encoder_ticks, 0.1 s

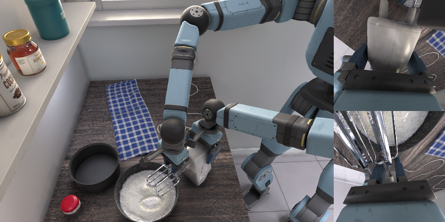R joints 87 26 -115 70 -83 65 39, 710 -215 153, -1 0 -100, 9 -100 0, 26. L joints 78 -15 -105 59 -110 72 -94, 596 -205 154, 25 2 -97, 9 -100 0, 94. Torso joints 467. Camera 982 139 842, -41 -58 -70, -81 59 -2
3041,2339,739,2849,1103,2786,2486,26,2934,1881,853,2723,801,2867,974,94,467

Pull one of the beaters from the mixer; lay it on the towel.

3041,2339,739,2848,1104,2786,2486,0,2933,1880,853,2721,801,2869,979,54,467
